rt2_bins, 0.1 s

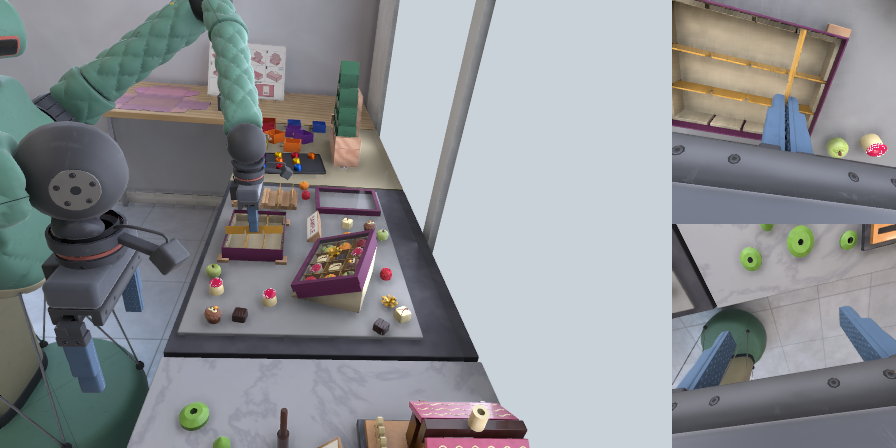R 545 -564 1052, 0 0 -100, 0 -100 0, 110. L 647 -50 900, 7 -1 -100, -1 -100 1, 2. Base. Camera 745 -923 1428, 10 86 -50, 99 -6 9

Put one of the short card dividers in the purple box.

0 128 128 128 128 128 128 0 128 128 125 128 128 128 255 128 128 128
